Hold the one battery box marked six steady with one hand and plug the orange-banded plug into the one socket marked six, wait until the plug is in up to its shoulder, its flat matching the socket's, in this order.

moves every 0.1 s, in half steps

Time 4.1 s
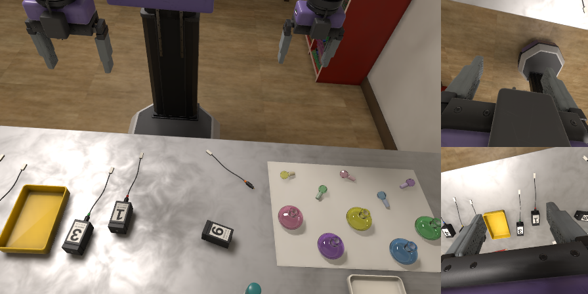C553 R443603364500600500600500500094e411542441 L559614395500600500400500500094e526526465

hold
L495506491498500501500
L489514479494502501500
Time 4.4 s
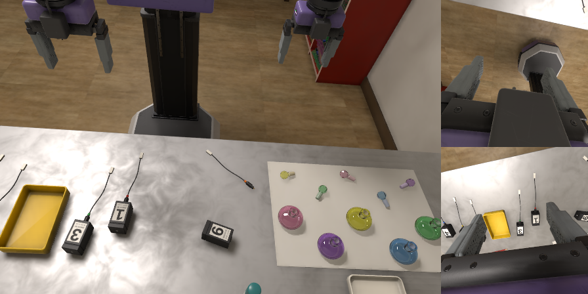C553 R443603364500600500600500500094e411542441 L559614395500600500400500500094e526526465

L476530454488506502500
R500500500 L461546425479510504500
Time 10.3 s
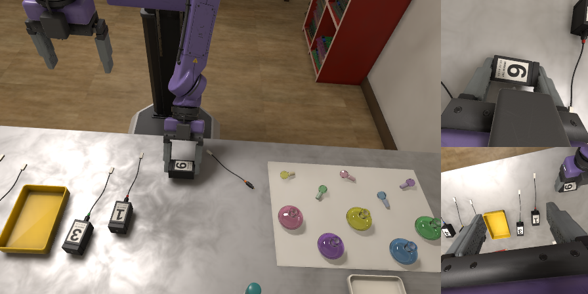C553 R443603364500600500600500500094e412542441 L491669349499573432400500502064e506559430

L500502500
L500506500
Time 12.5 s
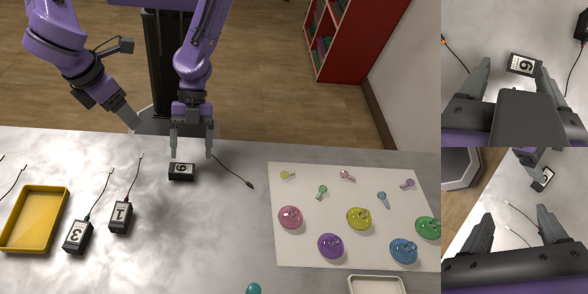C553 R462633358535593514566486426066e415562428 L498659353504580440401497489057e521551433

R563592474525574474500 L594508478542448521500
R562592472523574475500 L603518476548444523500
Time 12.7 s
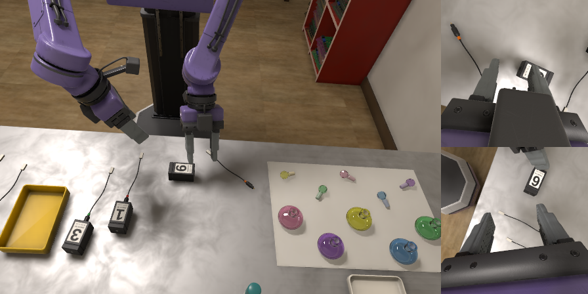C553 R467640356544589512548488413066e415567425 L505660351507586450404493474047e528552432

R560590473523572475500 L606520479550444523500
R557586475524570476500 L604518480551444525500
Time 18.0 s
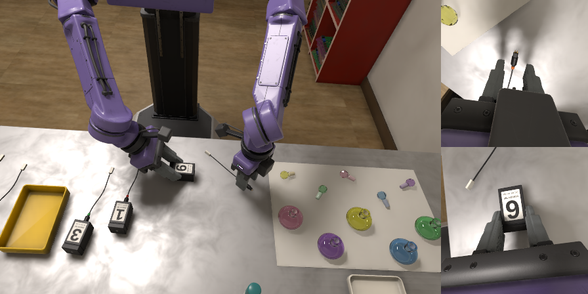C553 R488670350561579499499500400035e423596422 L532670345500600500433500426032e543583422

L503490494479500486500
L506480490460504476500
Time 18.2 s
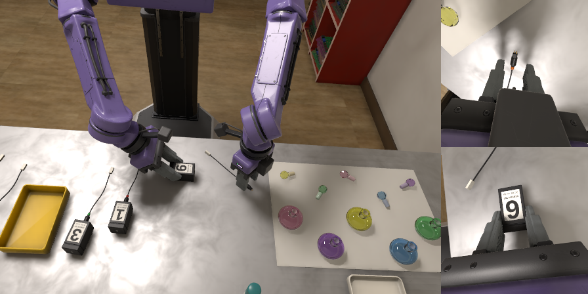C553 R488670350561579499499500400035e423596422 L532670344503600496433499426032e543580422

L508470485442506467500
L507464483431510466500
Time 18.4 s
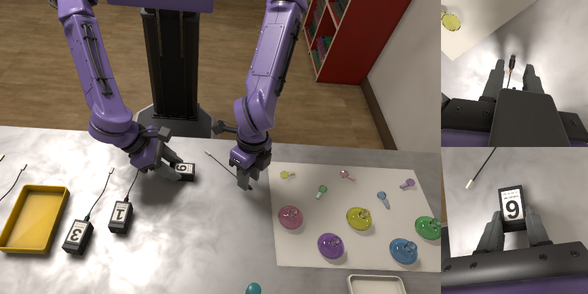C553 R488670350561579499499500400035e424596422 L533668343511598482432495427032e544573424

L502464483428512470500e436396529
L501470488437512483500e417416523
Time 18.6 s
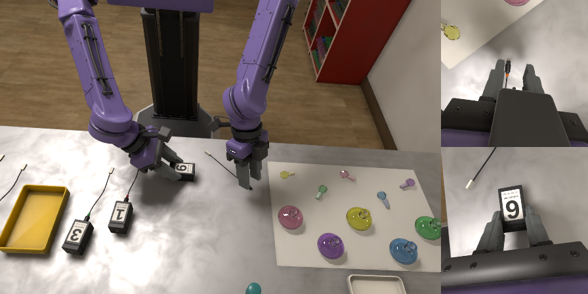C553 R488670350561579499499500400035e423596422 L534665342520590462429487431032e541564427

L498476492449510493500e419440517
L499480494460508501500e446464512
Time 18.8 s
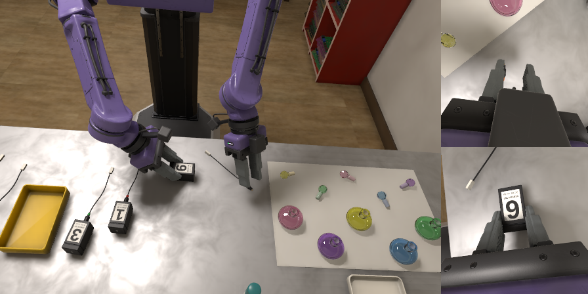C553 R488670350561579499499500400035e424596422 L534663341521582447425479437032e534559428

L498486496467508510500e506482511
L494488497467508519500e573500514
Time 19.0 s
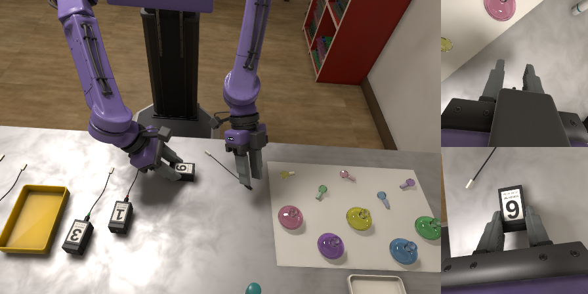C553 R488670350561579499499500400035e424596422 L534662340520578441425474440032e531556429

L491490496469506532500e620518519
L487490493473504543500
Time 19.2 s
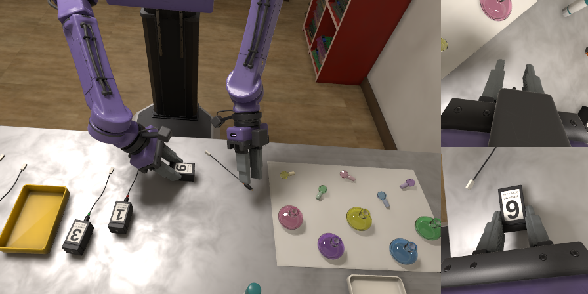C553 R488670350561579499499500400035e423596422 L533661340515574434425465444032e540557430

L488490495483502549500
L489494497495502552500
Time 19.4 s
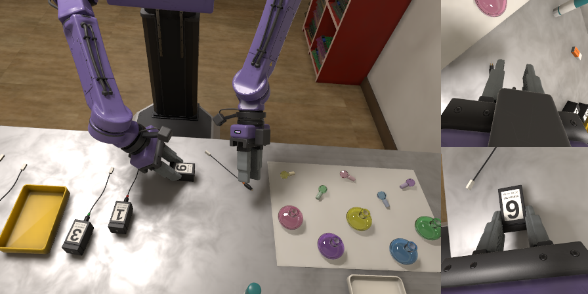C553 R488670350561579499499500400035e423596422 L532660340503570428431449448032e551560432

L493502499510502549500
L493508504522504543500
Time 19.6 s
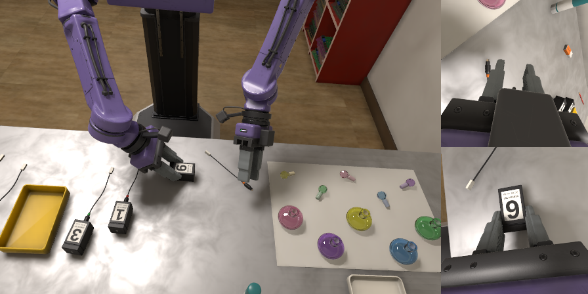C553 R488670350561579499499500400035e423596422 L531660340493570429439441448032e557563434

L492516506535506533500
L493518508545508522500
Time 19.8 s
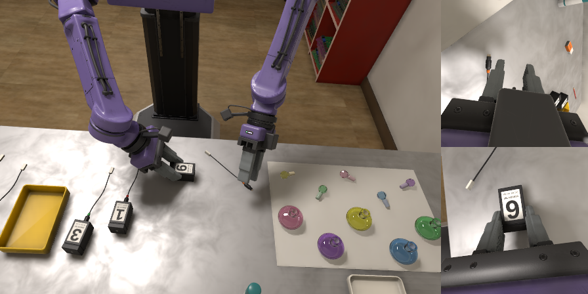C553 R488670350561579499499500400035e423596422 L531661340486573433443439445032e554561433

L497518508555510505500
L499518512563512492500
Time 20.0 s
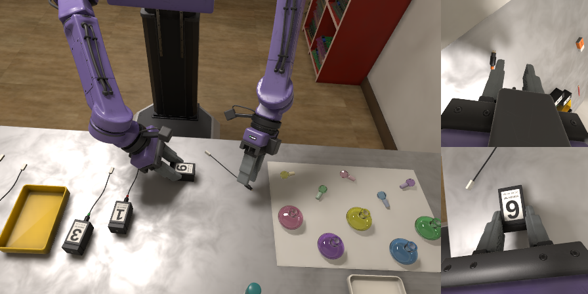C553 R488670350561579499499500400035e424596422 L531664341479582447445445437032e541559429

L501524515571514477500
L504532521577512467500
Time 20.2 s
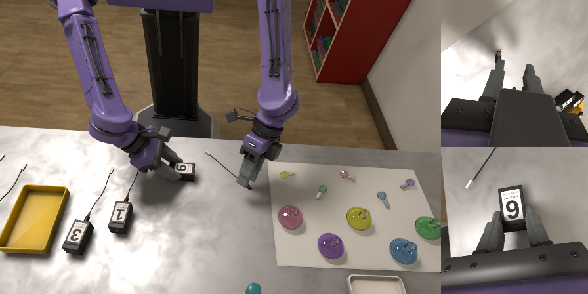C553 R488670350561579499499500400035e424596422 L531665342480589459442455432032e527562426

L507532521569508464500
L507526519557506466500
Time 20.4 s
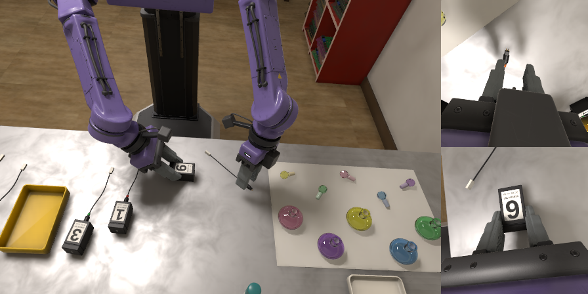C553 R488670350561579499499500400035e423596422 L531668343489598484435481426032e520571422

L506518512536502474500
hold
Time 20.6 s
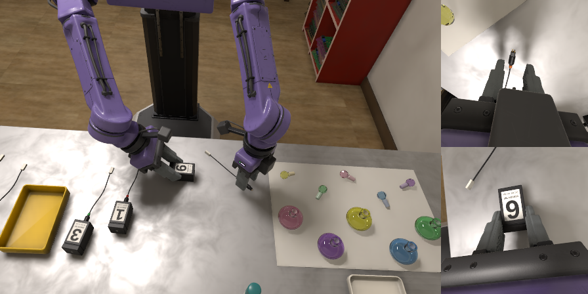C553 R488670350561579499499500400035e423595422 L532669344496600494434493426032e518578421

L502504504508500494500
hold
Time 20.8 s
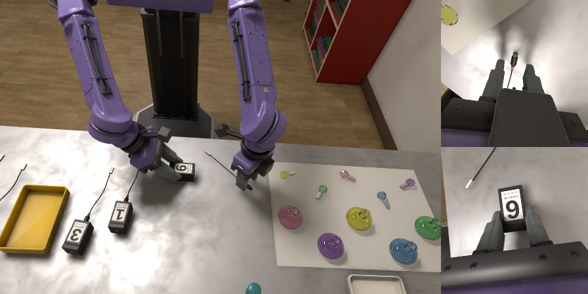C553 R488670350561579499499500400035e423596422 L532670345500600500433500425032e518580420

L501500502
hold
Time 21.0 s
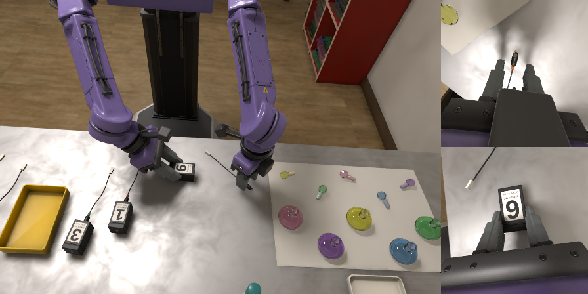C553 R488670350561579499499500400035e423596422 L532670345500600500433500426032e518580420

L501502502500500500488
L500504500
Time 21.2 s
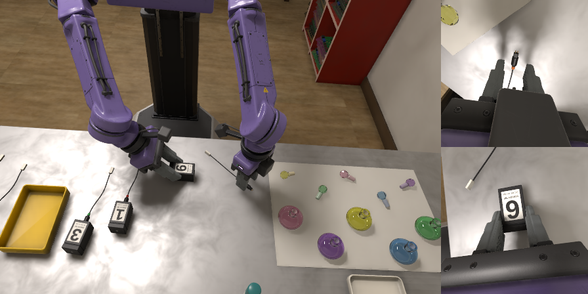C553 R488670350561579499499500400035e423596422 L532670345500600500433500425032e518580420

L500508500
L500516500
